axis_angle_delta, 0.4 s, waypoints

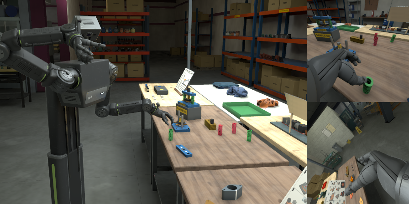R 381 -366 642, 96 13 -23, 6 -95 -30, 81, tips 13 -10 103, 18 89 104, 3 90 105, -11 90 102, -24 88 86. L 364 495 110, 63 -13 -76, -21 -98 0, 43, tips 13 -12 105, 20 -67 105, 5 -67 105, -9 -34 56, -18 -32 49. Base. Camera 1026 -1336 714, -38 89 -23, 92 39 0

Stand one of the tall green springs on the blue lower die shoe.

right position: 0.0 0.0 0.0; rotation: -0.52 -0.07 0.85 0.1
left position: 0.1 -2.7 -1.8; rotation: -0.16 -0.86 0.49 5.8; thumb: 0.0 0.0 0.0; index: 0.0 0.0 0.0; ring: 0.0 0.0 0.0; little: 0.0 0.0 0.0
base: 0.0 0.0 0.0
